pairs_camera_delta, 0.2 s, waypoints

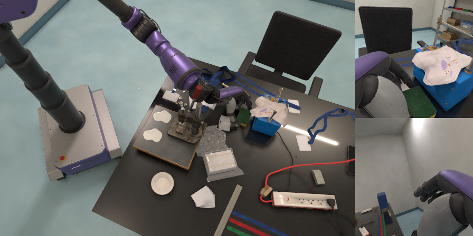R -596 79 724, 87 15 47, 33 53 -78, 168, tips 26 -19 216, 37 182 218, 7 183 219, -22 184 213, -49 181 180. L 363 -17 1310, 50 71 50, -61 70 -38, 72, tips 26 -14 218, 26 -148 220, 11 -76 130, -17 -70 115, -38 -68 104. Camera 1169, 0 -48 -88

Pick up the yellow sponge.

R: position x=+0 y=+0 z=+0 | L: position x=+0 y=+0 z=+0 grip=-12 thumb thumb_x=+0 thumb_y=-9 thumb_z=+0 index index_x=+0 index_y=+11 index_z=+0 middle middle_x=+0 middle_y=+0 middle_z=+1 ring ring_x=+0 ring_y=+0 ring_z=+0 little little_x=+1 little_y=+1 little_z=+0
